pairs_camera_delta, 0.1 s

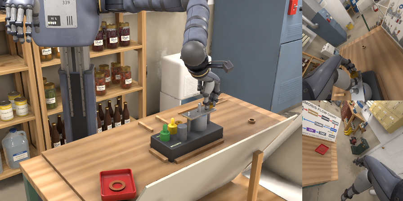R -341 -192 996, 0 92 40, 4 40 -92, 96, tips 15 -12 123, 21 106 124, 4 106 125, -13 107 122, -28 104 102. L 192 11 1153, -1 92 40, -56 33 -76, 19, tips 16 -30 124, 24 -63 125, 6 -64 125, -10 -40 65, -21 -39 58. Base. Camera 1445, 0 -92 -40

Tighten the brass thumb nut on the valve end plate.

R: position x=+0 y=+0 z=+0 rotation rx=-0.1 ry=+0.0 rz=+0.0 thumb thumb_x=+0 thumb_y=+0 thumb_z=+0 | L: position x=+0 y=+0 z=+0 rotation rx=-0.3 ry=+24.5 rz=+10.4 grip=-16 thumb thumb_x=+1 thumb_y=-15 thumb_z=-5 index index_x=-1 index_y=+7 index_z=-2 middle middle_x=-1 middle_y=+8 middle_z=-3 ring ring_x=+0 ring_y=+0 ring_z=-3 little little_x=+1 little_y=-1 little_z=-2 | base forward=+0 left=+0 turn_left=+0.0
